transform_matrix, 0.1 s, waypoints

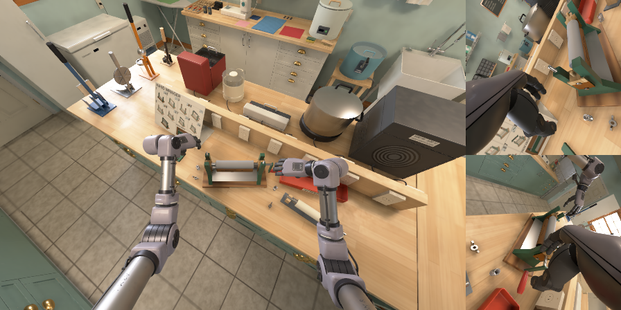R 515 -244 227, 31 0 -95, 13 99 4, 55, tips 15 13 124, 24 81 126, 5 85 125, -14 85 122, -35 78 109. L 640 215 231, 25 14 -96, -55 84 -2, 60, tips 15 -12 124, 24 -89 126, 5 -85 125, -14 -85 122, -36 -83 109. Base. Head 0 60. Camera 227 0 902, 50 0 -87, 0 -100 0
right matrix: -0.942 0.128 0.311 0.515 0.134 0.991 -0.004 -0.244 -0.308 0.038 -0.951 0.227; gripper: 0.055; thumb: 0.015 0.013 0.124; index: 0.024 0.081 0.126; middle: 0.005 0.085 0.125; ring: -0.014 0.085 0.122; little: -0.035 0.078 0.109
left matrix: -0.799 -0.549 0.245 0.640 -0.531 0.836 0.141 0.215 -0.282 -0.018 -0.959 0.231; gripper: 0.060; thumb: 0.015 -0.012 0.124; index: 0.024 -0.089 0.126; middle: 0.005 -0.085 0.125; ring: -0.014 -0.085 0.122; little: -0.036 -0.083 0.109
base: 0.000 0.000 0.000
head: 0.000 1.048

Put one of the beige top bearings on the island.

right matrix: -0.939 0.135 0.316 0.522 0.142 0.990 0.001 -0.236 -0.313 0.046 -0.949 0.250; gripper: 0.050; thumb: 0.015 0.016 0.124; index: 0.024 0.080 0.125; middle: 0.005 0.077 0.125; ring: -0.014 0.078 0.122; little: -0.035 0.081 0.109
left matrix: -0.851 -0.471 0.234 0.638 -0.457 0.882 0.112 0.209 -0.259 -0.012 -0.966 0.253; gripper: 0.053; thumb: 0.015 -0.014 0.124; index: 0.024 -0.082 0.125; middle: 0.005 -0.078 0.125; ring: -0.013 -0.077 0.122; little: -0.035 -0.081 0.109
